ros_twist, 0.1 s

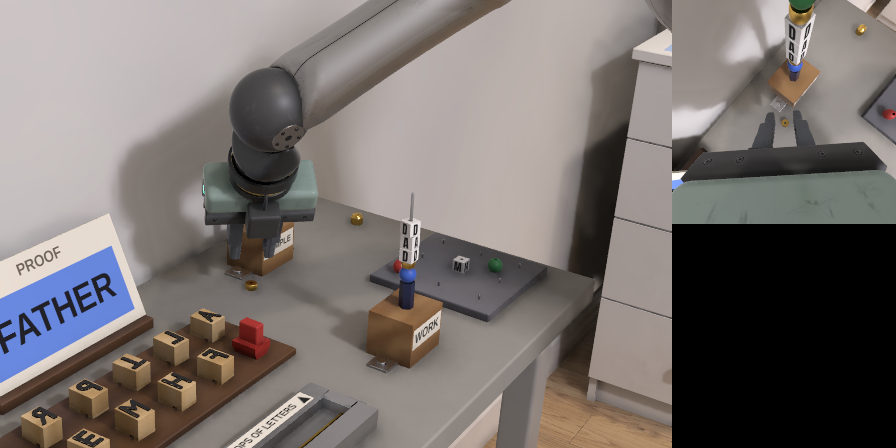R 666 155 51, 36 -37 -86, -71 -70 0, 26. Camera 11 1036 572, 48 -77 -41, -84 -55 5

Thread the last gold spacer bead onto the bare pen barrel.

twist: {linear: {x: -0.002, y: 0.010, z: -0.061}, angular: {x: 0.00, y: 0.00, z: 0.00}}
gripper: {position: 0.026}
